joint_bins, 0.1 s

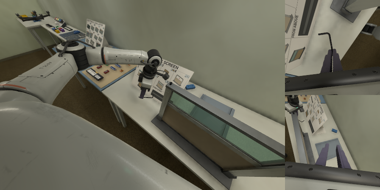R joints 0 119 25 115 -54 56 -16, 467 -263 458, 56 36 -75, 71 -67 20, 27. L joints 83 35 -93 89 -97 94 -15, 476 219 116, -10 18 -98, -94 -35 3, 4. Torso joints 399. Base. Head 28 50. Camera 138 36 584, 57 30 -77, 47 -88 0

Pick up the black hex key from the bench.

125 128 134 125 133 133 113 54 131 122 134 118 135 128 116 0 128 128 128 128 128 128
